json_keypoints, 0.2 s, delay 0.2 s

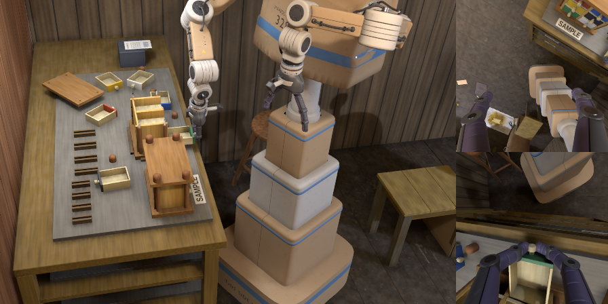R 366 -183 50, -14 -23 -96, 47 84 -27, 7, tips 0 -12 145, 0 11 146. L 360 197 322, 0 0 -100, 0 -100 0, 126, tips 0 75 146, 0 -74 147. Base. Camera 1421 1021 1205, -56 -56 -61, -73 69 4
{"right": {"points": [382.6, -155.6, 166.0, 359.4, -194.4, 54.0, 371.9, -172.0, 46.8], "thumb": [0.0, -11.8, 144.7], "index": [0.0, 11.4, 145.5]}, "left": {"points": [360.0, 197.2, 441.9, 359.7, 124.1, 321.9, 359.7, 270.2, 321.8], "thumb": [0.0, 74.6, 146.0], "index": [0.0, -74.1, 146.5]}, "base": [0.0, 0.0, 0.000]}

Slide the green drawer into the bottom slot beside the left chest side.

{"right": {"points": [404.5, -167.4, 165.9, 383.1, -203.5, 53.0, 392.5, -186.7, 47.6], "thumb": [0.0, 8.3, 134.0], "index": [0.0, -19.6, 127.4]}, "left": {"points": [360.1, 197.2, 441.9, 359.9, 124.1, 321.9, 359.8, 270.2, 321.8]}, "base": [-0.1, -0.1, 0.000]}
